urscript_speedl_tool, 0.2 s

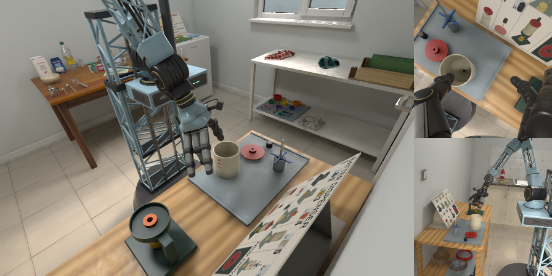R -9 449 554, 39 91 -12, -30 0 -95, 123, tips 0 -74 176, 30 125 157, 0 73 178, -30 125 157. Camera 1418, -4 59 81, 100 7 0

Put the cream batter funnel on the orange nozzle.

speedl(in_tool([0.021, -0.141, 0.028, 0.15, 0.02, -0.36]), a=5)
rq_move(48)
set_thumb([0.000, 0.000, 0.000])
set_index([0.000, 0.000, 0.000])
set_middle([0.000, 0.000, 0.000])
set_ring([0.000, 0.000, 0.000])
